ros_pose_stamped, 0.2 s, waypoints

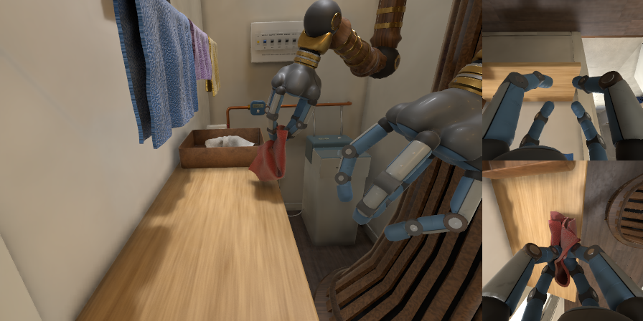R 450 -5 1027, 33 -1 -94, -67 71 -24, 7, tips 0 -13 179, 14 4 179, 3 13 178, -14 -2 179. L 358 330 1003, 53 0 -85, -60 70 -37, 55, tips 0 38 179, 38 0 179, 0 -38 179, -38 0 179. Base. Camera 534 632 1202, 3 -93 -36, -100 -2 -3
right_pose: {position: {x: 0.4496, y: -0.0045, z: 1.0270}, orientation: {x: -0.377, y: 0.911, z: -0.068, w: 0.153}}
right_gripper: {position: 0.0069}
right_thumb: {thumb_x: 0.0000, thumb_y: -0.0132, thumb_z: 0.1785}
right_index: {index_x: 0.0144, index_y: 0.0043, index_z: 0.1794}
right_middle: {middle_x: 0.0027, middle_y: 0.0133, middle_z: 0.1784}
right_ring: {ring_x: -0.0144, ring_y: -0.0015, ring_z: 0.1792}
left_pose: {position: {x: 0.3581, y: 0.3303, z: 1.0031}, orientation: {x: -0.370, y: 0.888, z: -0.105, w: 0.254}}
left_gripper: {position: 0.0555}
left_thumb: {thumb_x: 0.0000, thumb_y: 0.0375, thumb_z: 0.1789}
left_index: {index_x: 0.0377, index_y: 0.0001, index_z: 0.1790}
left_middle: {middle_x: 0.0000, middle_y: -0.0375, middle_z: 0.1790}
left_ring: {ring_x: -0.0379, ring_y: 0.0001, ring_z: 0.1788}
base: {forward: 0.0000, left: 0.0000, turn_left: 0.000}

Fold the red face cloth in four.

right_pose: {position: {x: 0.4593, y: -0.0050, z: 1.0151}, orientation: {x: -0.373, y: 0.902, z: -0.086, w: 0.200}}
right_gripper: {position: 0.0000}
right_thumb: {thumb_x: 0.0000, thumb_y: -0.0008, thumb_z: 0.1714}
right_index: {index_x: -0.0042, index_y: 0.0001, index_z: 0.1683}
right_middle: {middle_x: 0.0002, middle_y: -0.0032, middle_z: 0.1682}
right_ring: {ring_x: 0.0055, ring_y: 0.0001, ring_z: 0.1675}
left_pose: {position: {x: 0.3581, y: 0.3304, z: 1.0030}, orientation: {x: -0.370, y: 0.887, z: -0.105, w: 0.254}}
left_gripper: {position: 0.0556}
left_thumb: {thumb_x: 0.0000, thumb_y: 0.0367, thumb_z: 0.1789}
left_index: {index_x: 0.0378, index_y: 0.0001, index_z: 0.1789}
left_middle: {middle_x: 0.0000, middle_y: -0.0376, middle_z: 0.1790}
left_ring: {ring_x: -0.0380, ring_y: 0.0001, ring_z: 0.1787}
base: {forward: -0.0001, left: 0.0000, turn_left: 0.000}
